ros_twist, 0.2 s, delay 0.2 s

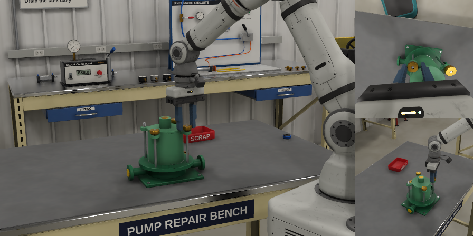R 563 92 173, 0 0 -100, 12 99 0, 37. Camera -557 1069 544, 74 -63 -23, -65 -76 -2

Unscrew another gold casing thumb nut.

twist: {linear: {x: -0.001, y: -0.002, z: -0.002}, angular: {x: 0.00, y: 0.00, z: -2.19}}
gripper: {position: 0.037}
